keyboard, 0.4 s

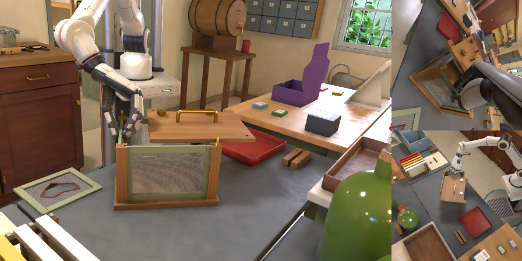R -189 380 870, 4 92 -39, 95 8 30, 2, tips 21 55 176, 30 79 178, 6 76 177, -18 73 173, -39 75 155. Base. Camera 1282, 3 38 92, 100 -8 0

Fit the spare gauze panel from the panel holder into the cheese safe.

> f2 thumb -2 -30 11 index 2 22 9 middle -1 10 4 ring -1 4 1 little 0 1 0
